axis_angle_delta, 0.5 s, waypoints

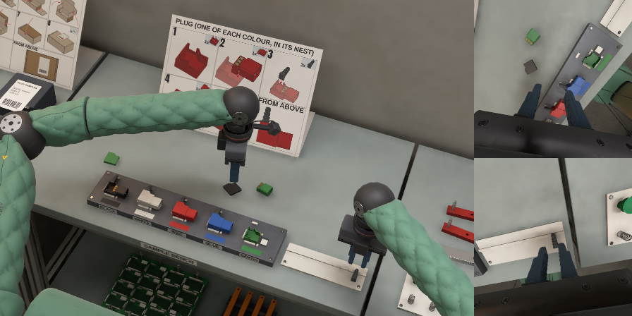R 692 -347 70, 0 1 -100, -1 -100 -1, 20. L 772 -6 153, -1 0 -100, -96 -27 1, 40. Base. Camera -426 -401 1532, 65 21 -73, 36 -93 5

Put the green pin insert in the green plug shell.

right position: 0.0 -0.5 -1.7; rotation: -0.98 -0.15 0.15 0.3
left position: 8.1 -5.8 -7.9; rotation: -0.02 -0.01 -1.00 27.2
base: 0.0 0.0 0.0
